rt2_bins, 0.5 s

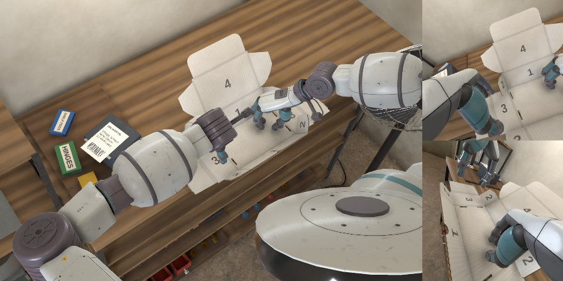R 519 -476 883, 0 0 -100, 81 58 0, 20, tips 22 38 153, 30 78 154, 6 78 154. L 541 -249 950, -21 -19 -96, -98 2 21, 75, tips 21 -10 154, 30 -105 155, 6 -106 154. Base. Camera 26 310 2158, 37 -40 -84, -68 -74 5

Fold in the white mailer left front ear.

0 128 128 128 128 128 128 210 127 128 129 128 128 128 128 128 128 82 139 126 152 27 101 96 128 128 128 128 128 128 128 128 128 128 128 128
